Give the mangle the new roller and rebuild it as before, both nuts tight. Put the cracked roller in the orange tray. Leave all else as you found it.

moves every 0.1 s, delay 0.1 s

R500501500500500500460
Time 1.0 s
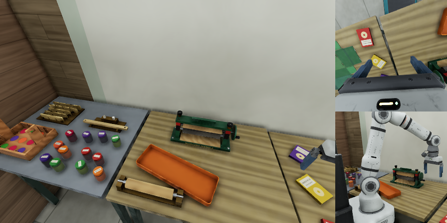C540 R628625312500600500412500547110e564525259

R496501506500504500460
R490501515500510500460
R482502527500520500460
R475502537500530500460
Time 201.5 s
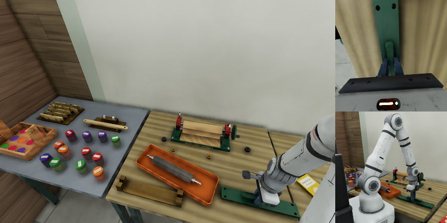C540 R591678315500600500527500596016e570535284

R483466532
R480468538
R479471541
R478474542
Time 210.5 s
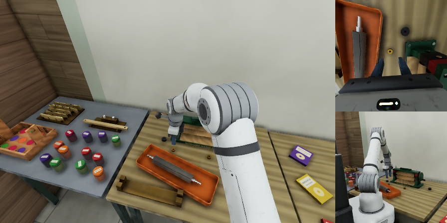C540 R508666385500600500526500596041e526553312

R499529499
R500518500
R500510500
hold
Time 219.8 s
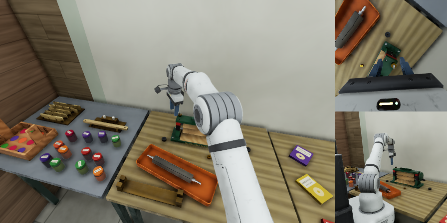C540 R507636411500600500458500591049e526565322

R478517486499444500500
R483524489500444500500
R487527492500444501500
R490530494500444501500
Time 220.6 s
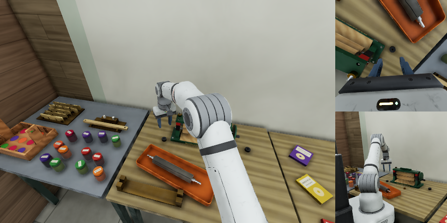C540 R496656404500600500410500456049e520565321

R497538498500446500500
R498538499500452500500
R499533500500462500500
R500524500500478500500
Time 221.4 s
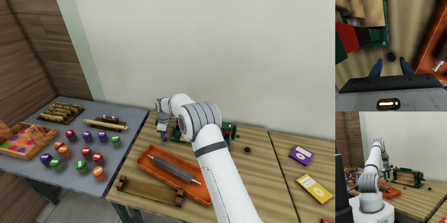C540 R494676404500600500474500404049e517574326

R500501499
R500504499
R500512500
R500520500
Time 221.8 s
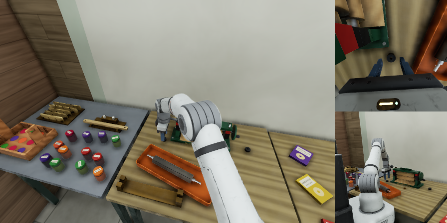C540 R494677404500600500473500404049e517574326

R500521500
R500516500
R500508500
hold
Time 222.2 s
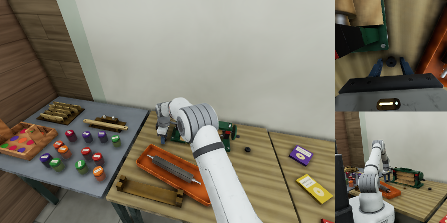C540 R494684404500600500473500404049e517578327

hold
R500501499500500500469
hold
R500501500
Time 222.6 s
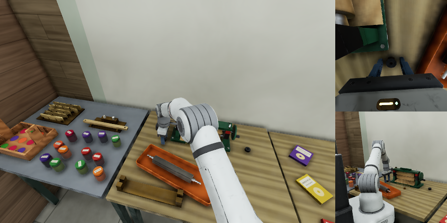C540 R494684404500600500473500404044e517578328

hold
hold
hold
hold
R500493500500497500500
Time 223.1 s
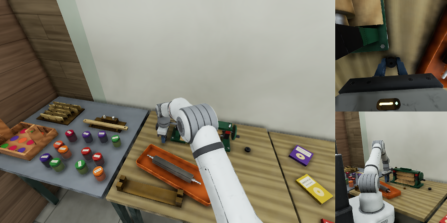C540 R494684404500600500473500404028e517578328

R500482500500494500500
R501467500500484500500
R502455501500472500500
R504447502500460500500
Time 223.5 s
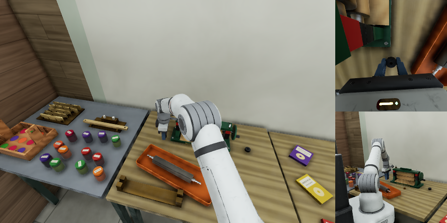C540 R495674404500600500489500401028e517574326

R506445504499452500500
R509446506499448500500
R513448509500447501500
R521452512500447501500
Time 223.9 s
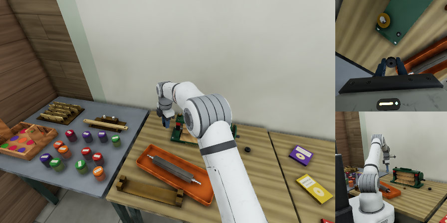C540 R498652406500600500554500416028e520566321

R529458517500448500500
R535471522500453500500
R538486524500460500500
R532501519500471500500
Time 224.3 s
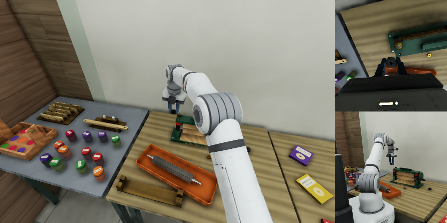C540 R510636413500600500595500470028e526564322

R519510512500483500500
R507511504500492500500
R502507501
R501503500
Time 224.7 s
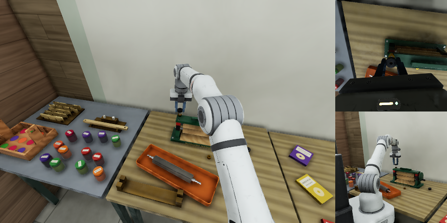C540 R517639417500600500600500492028e530569326

hold
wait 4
R500502500
R500503500
R500505500
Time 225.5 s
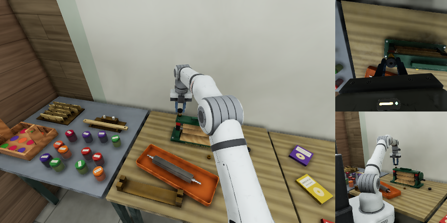C540 R517639417500600500600500492028e530570326

R500506500
R500507499
R500507499
R500507500
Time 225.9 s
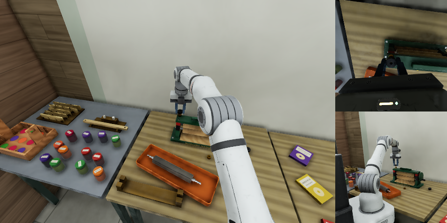C540 R517641417500600500600500492028e530570326

R500507500
R500505499
R500501500
hold
hold
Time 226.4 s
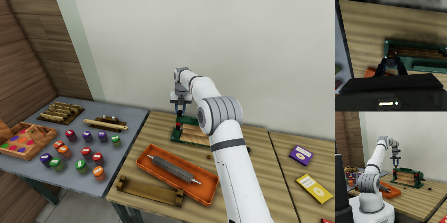C540 R517643417500600500600500492028e530570327

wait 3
R500501499
R500501499500504500500
R500501499500525500500
R500501499500548500500
R500501499500561499500
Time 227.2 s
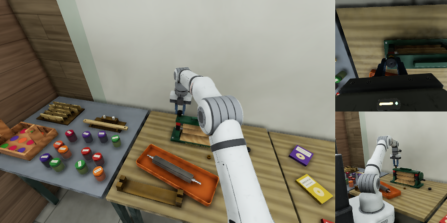C540 R517643417500600500595500470028e530570326

R500501499500563499500
R500501499500563500500
R500501500499563500500
R500501500499563499500
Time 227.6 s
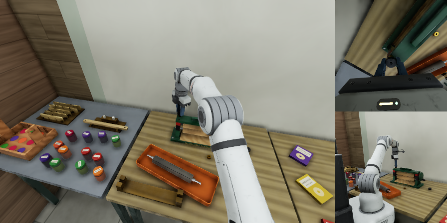C540 R518643417500600500537501407028e530570326

R500501500500563499500
R499501500500564499500
R499501500499564500500
R499501500499563500500
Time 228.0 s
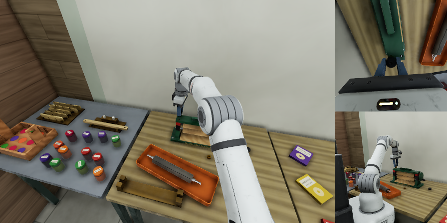C540 R517643417500600500450500413028e530570326

R499501500500563500500
R499501500500563500500
R499501500500564500500
R499501500500564500500
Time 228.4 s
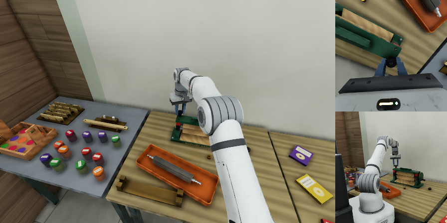C540 R517643417500600500401500484028e530570326

R499501500500563500500
R500501501500563500500
R500501501500563500500
R500501501500564500500
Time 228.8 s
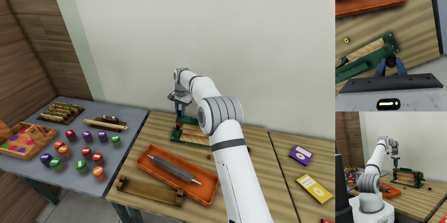C540 R517643417500600500426500568028e530570326

R500501501500564500500
R500501501500563499500
R500501500499563499500
R500501500499563500500
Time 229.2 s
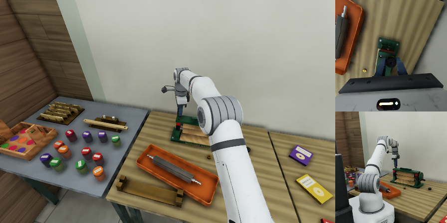C540 R517643417500600500507500600028e530570326

R500501500500564500500
R500501500500564500500
R500501500499559500500
R500501500499538500500
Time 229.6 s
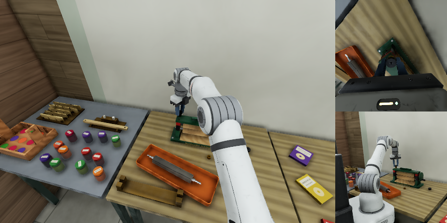C540 R517643417500600500582500557028e530570326

R500501500500516500500
hold
hold
R500501500500499500511
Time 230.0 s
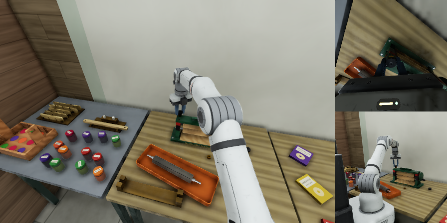C540 R517643417500600500593500536028e530570326

hold
hold
hold
R500501499500496500500
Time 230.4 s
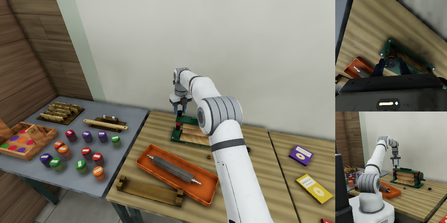C540 R517643417500600500593500537039e530570326

R500501499500476500500
R500501500500453500500
R500501500500439500500
R500501500500437500500
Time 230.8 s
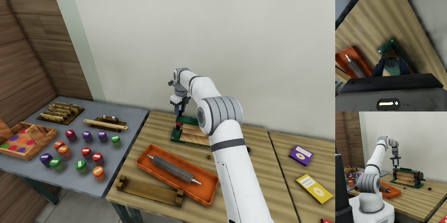C540 R517643417500600500569500573039e530570326

R500500499500437500500
R500501499500437500500
R500501500499436500500
R500501500499436500500
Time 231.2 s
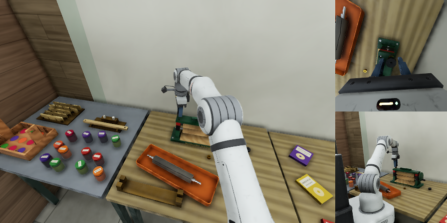C540 R517643417500600500486500599039e530570326

R500501500500437501500
R500501499500437501500
R501501499500437500500
R500501500500436500500
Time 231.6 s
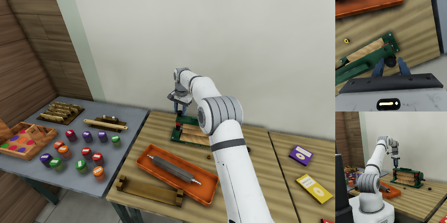C540 R517643417500600500414500551039e530570326

R500501500500436500500
R500501500500437500500
R500501500500437500500
R500501500500437500500
